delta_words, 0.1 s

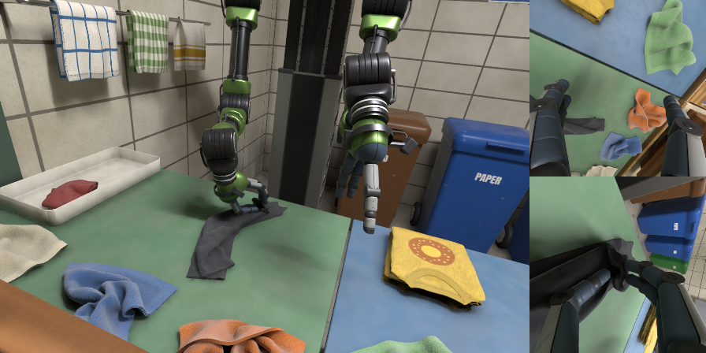R 17 441 747, 64 65 42, 54 -76 35, 20, tips 0 -19 145, 12 18 146, -12 18 147. L 186 261 462, 0 99 -14, -2 -14 -99, 126, tips 0 75 145, 12 -74 147, -12 -74 147. Base. Camera 1273, 4 43 90, 100 -8 0

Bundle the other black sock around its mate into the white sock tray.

R left 8 up 5 near 5 tipnear 3 tipleft 4 open 1t500499500i500501500m500501500 L right 0 B500500500
